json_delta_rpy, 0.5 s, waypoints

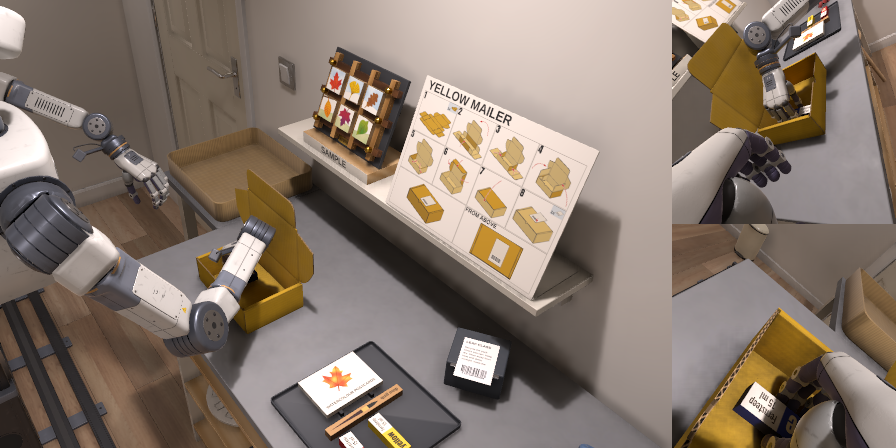R 495 33 841, 0 0 -100, 2 100 0, 27, tips 16 25 125, 21 67 126, 4 66 126, -13 65 122, -28 62 109. L 389 291 988, 5 -7 -100, -47 88 -9, 50, tips 15 -14 124, 21 -79 126, 4 -79 125, -12 -80 122, -27 -82 109. Base. Camera -53 -1118 1899, 49 65 -58, 79 -61 -1

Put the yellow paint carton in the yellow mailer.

{"right": {"position": {"x": -0.1, "y": 0.1, "z": 0.1}, "grip": 0.49, "thumb": {"thumb_x": -1.1, "thumb_y": -8.9, "thumb_z": -0.4}, "index": {"index_x": 0.0, "index_y": 10.6, "index_z": 0.0}, "middle": {"middle_x": 0.0, "middle_y": 12.0, "middle_z": 0.0}, "ring": {"ring_x": 0.0, "ring_y": 13.0, "ring_z": 0.0}, "little": {"little_x": 0.9, "little_y": 17.5, "little_z": 0.2}}, "left": {"thumb": {"thumb_x": 0.1, "thumb_y": 0.3, "thumb_z": 0.0}, "index": {"index_x": 0.0, "index_y": 0.2, "index_z": 0.0}, "middle": {"middle_x": 0.2, "middle_y": -0.5, "middle_z": 0.6}, "ring": {"ring_x": 0.0, "ring_y": -0.1, "ring_z": -0.3}, "little": {"little_x": 0.0, "little_y": -0.2, "little_z": -0.2}}}
